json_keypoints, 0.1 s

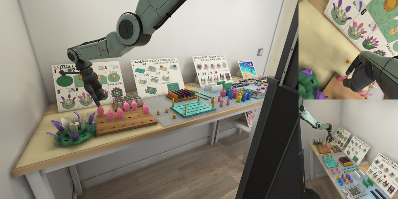R 648 -172 77, -52 32 -79, 35 -76 -54, 3, tips 19 40 148, 21 73 150, 8 52 90, -14 48 79. Base. Camera 209 425 357, 24 -90 -36, -97 -25 -2
{"arm": {"points": [711.1, -210.8, 171.5, 644.3, -163.6, 82.9, 652.5, -181.3, 70.3], "thumb": [19.1, 40.1, 148.3], "index": [21.3, 72.6, 150.0], "middle": [7.8, 52.2, 89.6], "ring": [-13.5, 48.4, 79.2]}, "base": [0.0, 0.0, 0.000]}

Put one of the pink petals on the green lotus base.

{"arm": {"points": [709.7, -209.7, 169.1, 642.8, -162.6, 80.6, 651.1, -180.4, 67.9], "thumb": [19.2, 40.1, 148.4], "index": [21.3, 72.4, 149.9], "middle": [7.7, 52.2, 89.8], "ring": [-13.5, 48.4, 78.9]}, "base": [0.1, 0.0, 0.000]}
